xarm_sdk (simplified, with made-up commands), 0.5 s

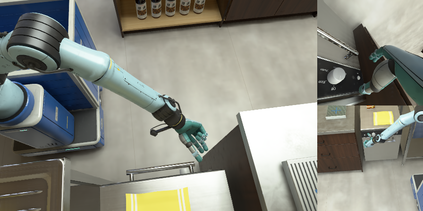R 570 797 649, 86 45 -23, -41 38 -83, 100, tips 18 -2 148, 28 116 149, 7 116 149, -12 48 79, -26 46 71. Camera 707 613 1554, -38 4 -93, 13 99 -1
arm.set_servo_cartesian([570.2, 797.0, 648.6, -105.2, 30.8, -70.1])
arm.set_gripper_position(745)
arm.move_thumb(17.8, -1.9, 148.0)
arm.move_index(28.1, 116.0, 149.1)
arm.move_middle(7.2, 116.1, 148.8)
arm.move_ring(-11.6, 47.7, 79.1)
arm.move_little(-25.6, 46.0, 71.1)

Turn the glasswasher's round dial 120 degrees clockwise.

arm.set_servo_cartesian([575.2, 760.1, 647.0, -99.0, 15.4, -79.4])
arm.set_gripper_position(454)
arm.move_thumb(17.8, 19.0, 148.0)
arm.move_index(28.1, 96.1, 149.1)
arm.move_middle(7.2, 95.0, 148.8)
arm.move_ring(-11.7, 47.7, 79.0)
arm.move_little(-25.4, 46.1, 71.1)
